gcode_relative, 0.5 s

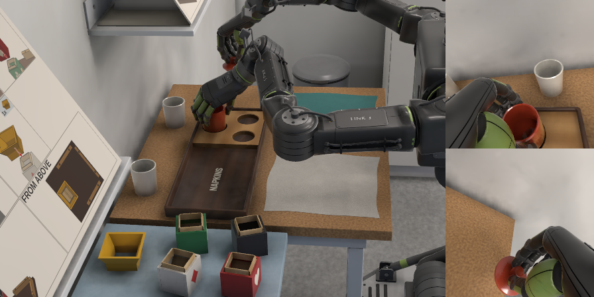R 570 -265 98, -1 -1 -100, 96 -26 -1, 10, tips 16 35 125, 21 60 125, 4 59 126, -12 54 122, -28 56 110. L 584 -28 61, 20 -28 -94, -90 -44 -6, 51, tips 15 -13 124, 21 -79 125, 4 -79 125, -12 -73 122, -28 -75 109. Base. Camera 244 1559 937, 17 -84 -52, -98 -16 -6

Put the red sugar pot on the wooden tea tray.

T1 G91 G1 X0.0 Y0.0 Z0.0 A0.0 B0.0 C0.0 S0.0
T1 M100 (thumb) -1.7 -0.6 0.3
T1 M100 (middle) -0.5 -1.0 -0.2
T2 G91 G1 X-0.1 Y-0.5 Z-11.6 A0.0 B0.0 C0.0 S36.2
